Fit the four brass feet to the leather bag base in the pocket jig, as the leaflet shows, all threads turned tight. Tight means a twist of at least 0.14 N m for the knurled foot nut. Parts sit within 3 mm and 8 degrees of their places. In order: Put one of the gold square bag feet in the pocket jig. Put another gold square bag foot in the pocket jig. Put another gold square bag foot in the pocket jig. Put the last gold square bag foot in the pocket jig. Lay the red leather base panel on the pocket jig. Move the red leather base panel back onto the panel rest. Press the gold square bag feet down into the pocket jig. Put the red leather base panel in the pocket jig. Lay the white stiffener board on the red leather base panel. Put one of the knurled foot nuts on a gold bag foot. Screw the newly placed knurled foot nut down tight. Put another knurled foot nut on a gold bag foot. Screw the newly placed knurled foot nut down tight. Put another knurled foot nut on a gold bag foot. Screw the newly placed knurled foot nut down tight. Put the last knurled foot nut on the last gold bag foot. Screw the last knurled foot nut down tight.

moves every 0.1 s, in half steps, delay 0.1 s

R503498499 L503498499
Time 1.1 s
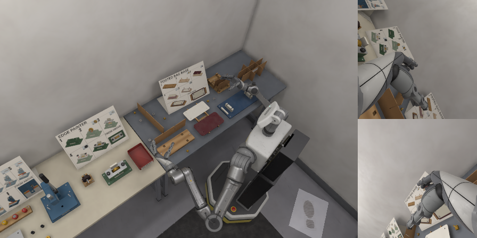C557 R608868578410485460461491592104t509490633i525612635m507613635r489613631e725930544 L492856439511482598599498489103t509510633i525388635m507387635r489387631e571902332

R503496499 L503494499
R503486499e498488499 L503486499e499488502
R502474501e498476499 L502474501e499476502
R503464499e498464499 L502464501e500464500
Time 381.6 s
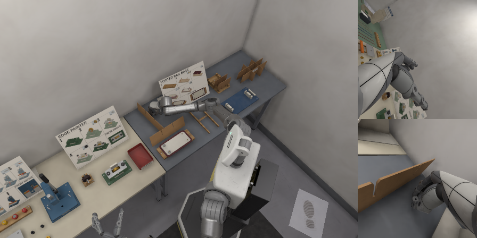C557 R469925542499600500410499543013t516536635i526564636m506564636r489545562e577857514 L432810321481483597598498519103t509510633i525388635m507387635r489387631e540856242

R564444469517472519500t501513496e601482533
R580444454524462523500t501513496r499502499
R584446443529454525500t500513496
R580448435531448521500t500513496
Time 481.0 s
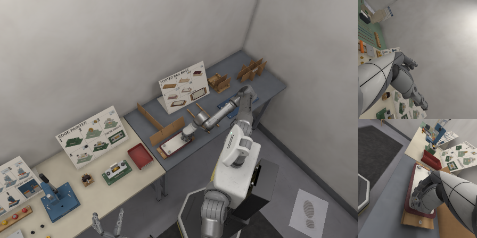C557 R535920481501600499406501465013t516535634i526563635m507565636r489546560e631833522 L433809321481483597598498519103t509510633i525388635m507387635r489387631e540855242

R502498501503614503500t501512497
R502498501504614501500t501512497
R502498501504614501500t501512497
R500498500504614501500t501512496
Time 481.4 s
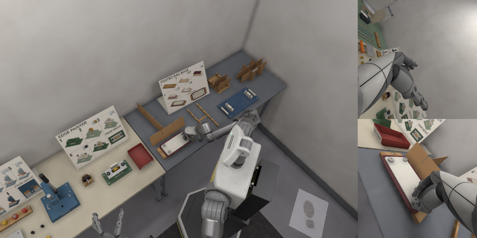C557 R535920482500600499411501545013t516535634i526563635m507565636r489546560e644867498 L433809321481483597598498519103t509510633i525388635m507387635r489387631e540856242

R500498500503614499500t501512496e422624360
R503498499503600499500t501512497
R503498499503558499500t501512497
Rt501512497
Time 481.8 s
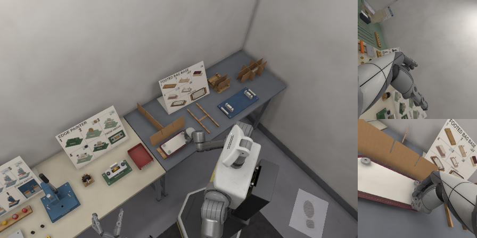C557 R535920482499600499465500594013t516535634i526563635m507564636r489546560e631892470 L432810321481483597598498519103t509510633i525388635m507387635r489387631e540856243

Rt501511497i499495499m500495498
R502498501501500498500t501509497i499496499
Rt501508498m500496499
Rt501508497
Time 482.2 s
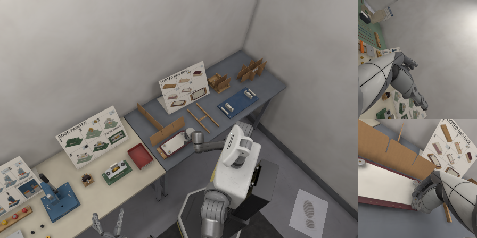C557 R535920482500600500467500595013t516535634i526563636m507565636r489546560e628894467 L433809321481482597598498519103t509510633i525388635m507387635r489387631e540856243

Rt500507498i499497499m500496499
R504500501500504500500t500503499i500499499m500498499
R504500501500502500500t500500501i500501500m500500499
R502498501500464500500t500499500e533472544
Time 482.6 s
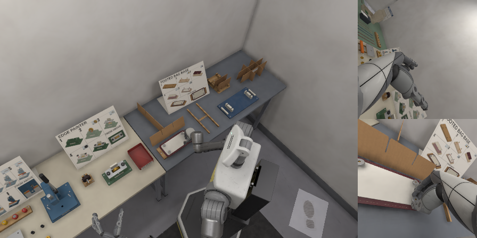C557 R536920482500600500469500595014t516534634i526563635m507565636r489546560e628895467 L433810321481482597598498519103t509510633i525388635m507387635r489387631e540856243

R502498501500418500500i500501500m500501500
R504498501499394502500t500499499i500501500m500501500e581394630
R504498501497386501500t500498500i500503500m500503500
R504498501497384501500t499495500i500507500m500506500r500499503
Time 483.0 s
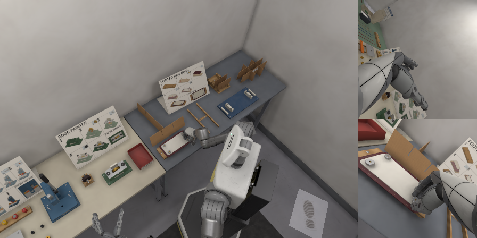C557 R535920482501600501428500570018t515532634i526565635m507566636r489546560e639883482 L433810321481482597598498519103t509510633i525388635m507387635r489387631e540856243

R503498499497386501500t499496500m500505500r500498506
R503496497495386502500t500499500i499504500r500497507
R503496499495388502500t500502500r500498507
R503496503496398501500m500499499r500499505
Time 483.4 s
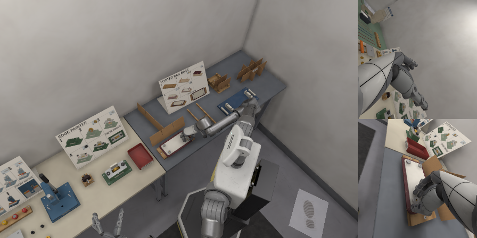C557 R535920481501600502402501482027t515528634i526571635m507572636r489544567e641852511 L433810321481482597598498519103t509510633i525388635m507387635r489387631e540856243

R504496506496410501500e399368571
R504494508498416499500r500500502
R502494505498418499500e398424532
R503496503498418499500
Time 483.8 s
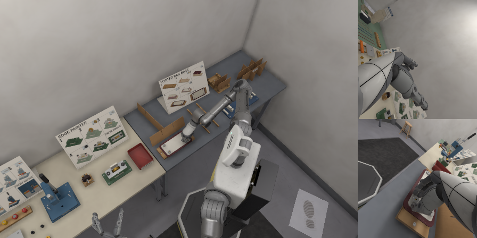C557 R536920482500600502433501425025t515530634i525572635m507571635r489543571e622824527 L433810321481483597598498519103t509510633i525388635m507387635r489387631e540856243

R503496497497410497500
R501494496497398497500
R499494497497390497500
R499498497499386497500
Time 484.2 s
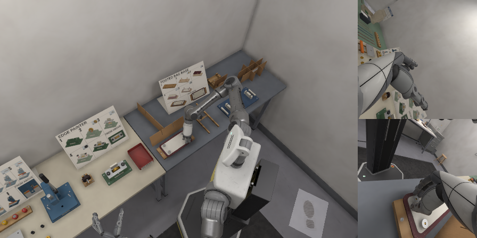C557 R536920482498600500496500400025t515530634i525572635m507571635r489543571e605821530 L433810321481483597598498519103t509510633i525388635m507387635r489387631e540856243

R501498498501386496500
R501498498503386497500e402522483
R501498498503386499500
R500498500503386499500
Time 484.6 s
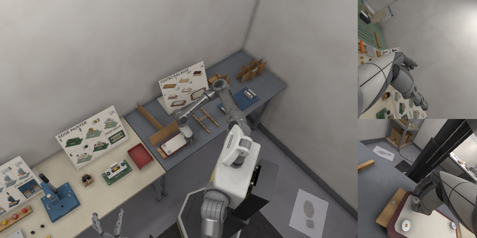C557 R536920482498600500571501430025t515530634i525572635m507571635r489543571e587827528 L433810321481483597598498519103t509510633i525388635m507387635r489387631e540856243

R500498500501410496500
R500498500503454497500
R503500499503488499500
hold
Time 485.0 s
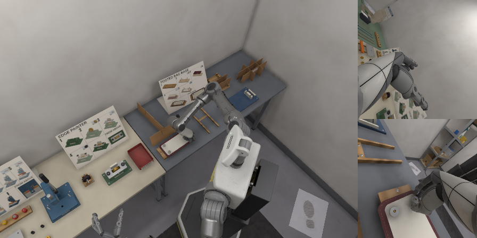C557 R535920482500600500596500473025t515530634i525572635m507571635r489543571e575830525 L432810321481482597598498519103t509510633i525388635m507387635r489387631e540856243

hold
hold
Rt500502500i500498500m500499500
Rt501505500i500495500m500496500
Rt501505500
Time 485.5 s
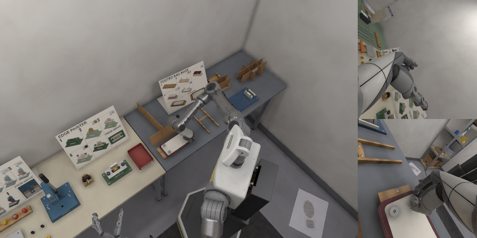C557 R536920482500600500596500473024t515530634i525571635m507571635r489543571e575830525 L433810321481483597598498519103t509510633i525388635m507387635r489387631e540856242

Rt501505500i500495500m500496500
Rt500500499i500495500m500496500
Rt500499500i500495500m500495500
Rt500503500i500499500m499500500
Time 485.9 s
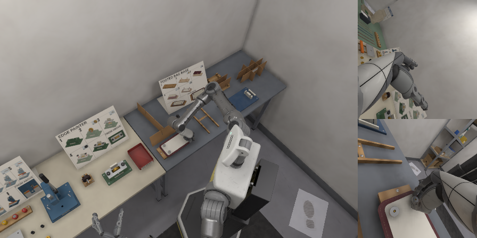C557 R536920482500600500596500473016t516533634i526565636m507566635r489543571e575830525 L433810321481482597598498519103t509510633i525388635m507387635r489387631e540856242

Rt501509498i500499499m499499499r500501499
Rt502514496i499497498m500498498r500500497
Rt501514496i499495498m500495498r500500497
R504498501500508500500t501512497i499494498r500500497
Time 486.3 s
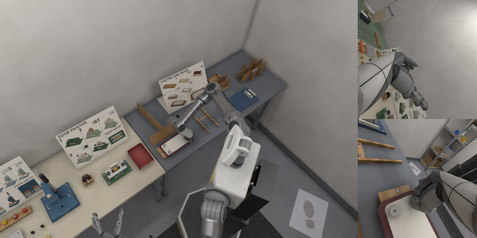C557 R535920482500600500596500473014t516535634i526565635m506566635r489544570e575830525 L433810321481483597598498519103t509510633i525388635m507387635r489387631e540856242

R504498501500546500500t501511497r500500497
R504500501500586500500t501511497r500500497
R504500499499606502500t501511497r500500497e569482520
R504498501499612502500t501511496r500501497
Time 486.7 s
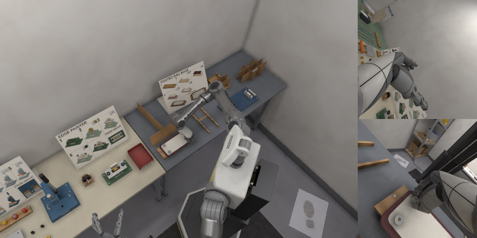C557 R535920482500600501577500436013t516536634i526564635m507565635r489543566e580830526 L432810321481482597598498519103t509510633i525388635m507387635r489387631e540855242

R504498501497614501500t501512496r500501497
R504498499497614501500t501511496r500501497
R503498499499612502500t501511497e590468510
R502500501499610502500t500511497r500501498
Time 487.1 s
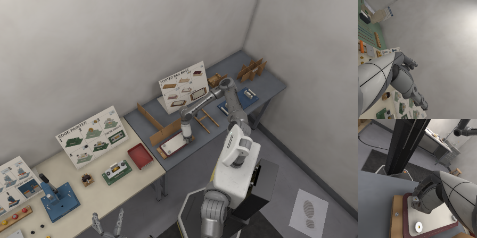C557 R536920482501600501505501400013t516536634i526564635m507565635r489545562e598825529 L433810321481483597598498519103t509510633i525388635m507387635r489387631e540855242

R504500501499600504500t500511497
R504500501499588504500t500511497r500502499
R503500499499582504500t500510497e586526486
R501498496499580504500t500510497
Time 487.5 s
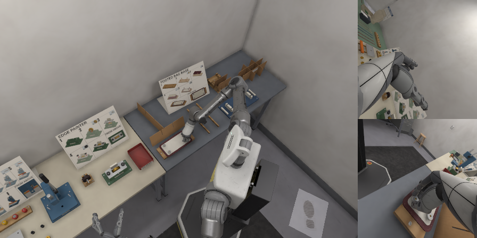C557 R536920482502600501440501420013t516536634i526565635m507565635r489546560e614820529 L433810321481482597598498519103t509510633i525388635m507387635r489387631e540856242

R501498496499582504500t500510497
R501500496501588504500t500511497e610624433
R501500496503602503500t500511497
R503498499503612503500t500511497
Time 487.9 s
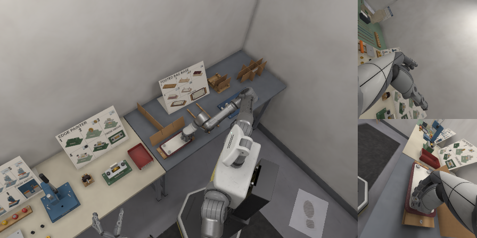C557 R536920481501600499404501470013t516535634i526564635m507565635r489547560e634837520 L433809321481483597598498519103t509510633i525388635m507387635r489387631e540855242

R502498501503614503500t500512497
R499498502504614501500t500511497
R500498500504614501500t500511497
R500498500504614501500t500511497e438632355
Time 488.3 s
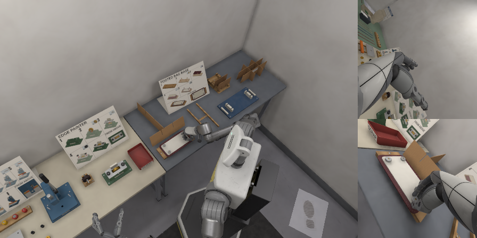C557 R536920482500600499409501541013t516536634i526564635m507565635r489547560e645871493 L433809321481483597598498519103t509510633i525388635m507387635r489387631e540856243

R500498500503614499500t500511497
R501498498503590499500t500511497
R503498499503546499500t500512497
Rt500511497
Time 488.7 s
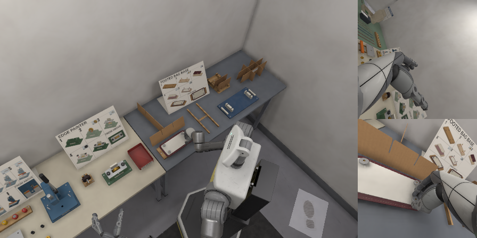C557 R535920481499600499463500593013t516536634i526564635m507565635r489547560e630894466 L432810321481483597598498519103t509510633i525388635m507387635r489387631e540856243

Rt500511497
Rt500511497
Rt500511497
R502498501500502500500t500505499i499497499m500498499
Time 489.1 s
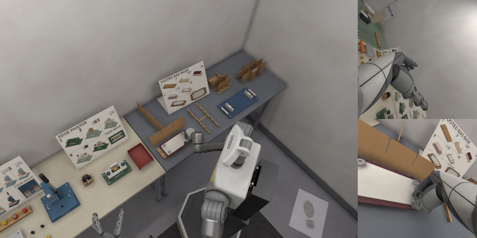C557 R536920482499600500467500595013t516536634i526564635m507565635r489547560e628896464 L433810321481482597598498519103t509510633i525388635m507387635r489387631e540856243

R502498501500506500500t500499500i500501500m500501500
R501498503500478500500e518484532
R501498503500430500500i500501500m500501500
R503498503500398500500t500500499i500501500m500501500e583406627
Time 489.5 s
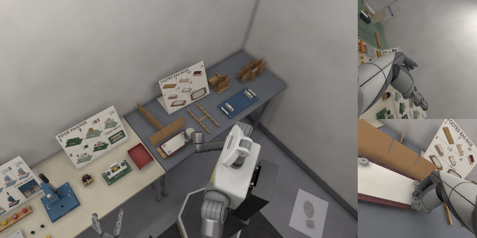C557 R535920482500600500463500593016t516534635i526565635m506566635r489547560e629895466 L432810321481482597598498519103t509510633i525388635m507387635r489387631e540856243

R504498501500388500500t500499500i500502500m500502500
R504498499497386501500t499496500i500505500m500504500r500499501
R503498499496384501500r500498505e523342646
R503498497496386501500t500498500r500497507
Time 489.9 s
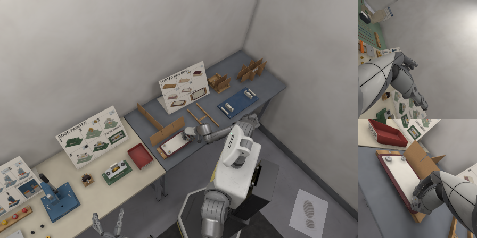C557 R535920482501600501405501531022t515531635i526569635m506569635r489546561e644872493 L433809321481482597598498519103t509510633i525388635m507387635r489387631e540856243

R503498497496386501500m500501500r500498507
R504496501495394502500r500499506
R504494506495410502500
R504496506496418501500
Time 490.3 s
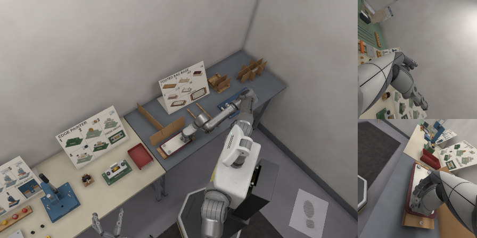C557 R535920481500600502412501453025t515530635i526571635m506571635r489543570e634839519 L432810321481483597598498519103t509510633i525388635m507387635r489387631e540856243

R504496506498420499500r500500501
R502496505499422497500
R502494501499418497500
R503494497497406497500
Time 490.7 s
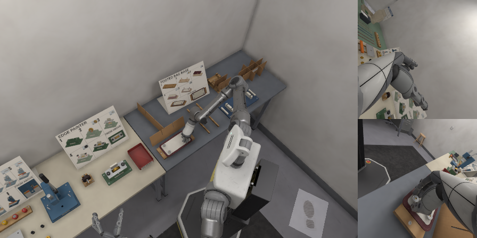C557 R536920482499600502452501413025t515530635i526571635m506571635r489543571e614819529 L432810321481483597598498519103t509510633i525388635m507387635r489387631e540856243

R503496497497394497500
R499498496499386497500
R499498497499384497500
R501498498501386496500
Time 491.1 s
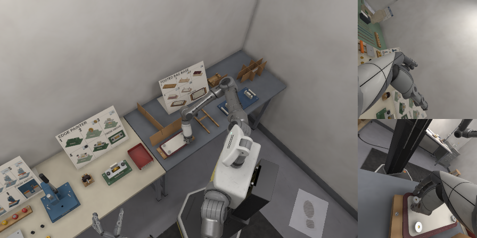C557 R536920482498600500527501404025t515530635i526571635m506571635r489543571e598823530 L433809321481483597598498519103t509510633i525388635m507387635r489387631e540856243

R503498499501386496500e405524480
R503500499503386497500
R500498500503394499500
R500498500503434499500
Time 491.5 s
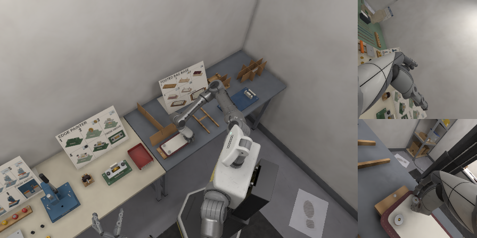C557 R536920482499600499584501446025t515530635i526571635m506571635r489543571e580828527 L433810321481483597598498519103t509510633i525388635m507387635r489387631e540856243

R503498499503474499500
R503500499
hold
hold
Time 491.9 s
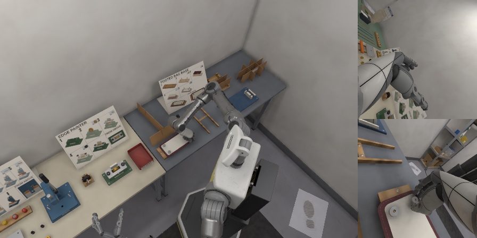C557 R535920482499600500596501473025t515530635i526571635m506571635r489543571e575829525 L433810321481482597598498519103t509510633i525388635m507387635r489387631e540856242

hold
hold
R504500499
hold
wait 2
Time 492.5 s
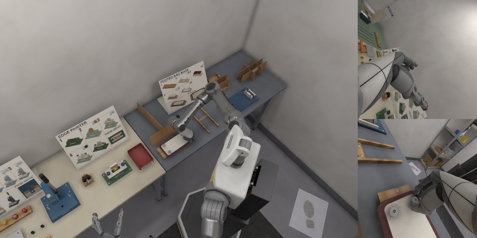C557 R536920482500600500596501473025t515530635i526571635m506571635r489543571e574829525 L433810321481482597598498519103t509510633i525388635m507387635r489387631e540856242

Rt501505500i500497500m500497500
Rt501506500i500495500m500495500
Rt501506500
Rt500500499i500495500m500495500
Ri500495500m500495500
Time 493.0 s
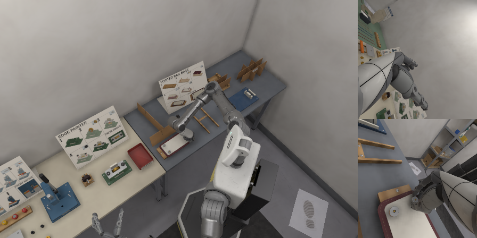C557 R536920482499600500596501473018t516533635i526566635m506567635r489543571e574829525 L432810321481483597598498519103t509510633i525388635m507387635r489387631e540856242

Ri500495500m500495500
Ri499494500m500501500
Rt500505499i499499499m500499499
Rt501509498i499498498m500497498r500500498
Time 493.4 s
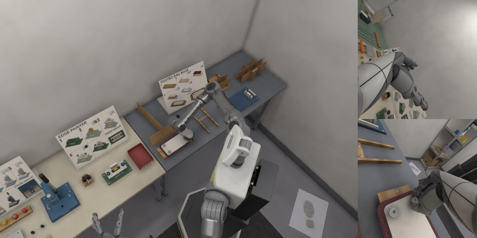C557 R536920482500600500596500473016t515531634i526562636m506564636r489543571e575829525 L433810321481482597598498519103t509510633i525388635m507387635r489387631e540856242

Rt501510498m500496498r500500497
R502500501500524500500t500507499r500500497
R502498501500568500500t500507498i499496499r500500497
R504498501500600500500t500508498m500496499r500500497e559484519
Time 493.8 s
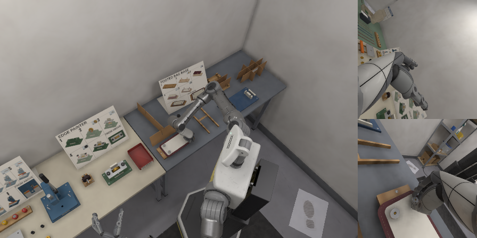C557 R536920482500600500594500467014t516533634i526563635m507563635r489544568e575829525 L432810321481482597598498519103t509510633i525388635m507387635r489387631e540856242

R504498501497610501500t500509498i499495499r500500497
R502498501497612501500t500510497m500495498r500501497
R502498501499614502500t500510497i499494498r500501497
R504500501499614502500t500510497r500501497e589468512
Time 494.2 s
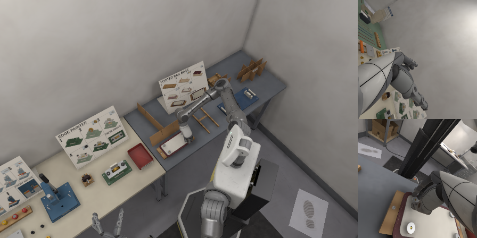C557 R536920481501600501536501407013t516534634i526563635m507563635r489544564e590826529 L433810321481483597598498519103t509510633i525388635m507387635r489387631e540855242

R504500501499612502500t500510498
R503500503499606502500t500510497r500501498
R504500501499592504500t500510497
R504500501499582504500t500509497r500501499e584512491
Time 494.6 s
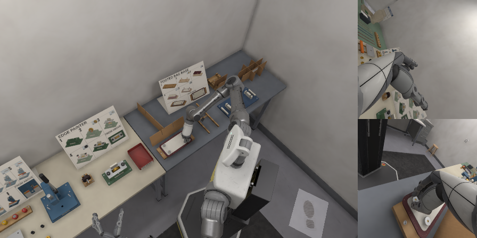C557 R536920482502600501459502409013t516534634i526563635m507564635r489545561e608820530 L433810321481482597598498519103t509510633i525388635m507387635r489387631e540855242

R504500499499582504500t500509498m500494498r500501499
R503500497499582504500t500509498
R504498495501584504500t500509498
R503500497501596503500t500510497e613642419
